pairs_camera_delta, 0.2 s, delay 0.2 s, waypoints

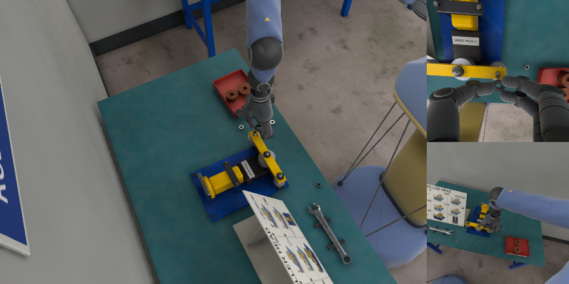R 156 -48 1229, 8 51 86, -41 -77 49, 12, tips 0 -19 158, 15 16 160, -15 16 160. Base. Camera 1182, -8 -51 -86

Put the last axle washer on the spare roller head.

position x=-12 y=+14 z=+5 rotation rx=+0.1 ry=+0.8 rz=+0.3 grip=-12 thumb thumb_x=+0 thumb_y=+4 thumb_z=-1 index index_x=+0 index_y=-4 index_z=-3 middle middle_x=+0 middle_y=-3 middle_z=-1 | base forward=+0 left=+0 turn_left=+0.0
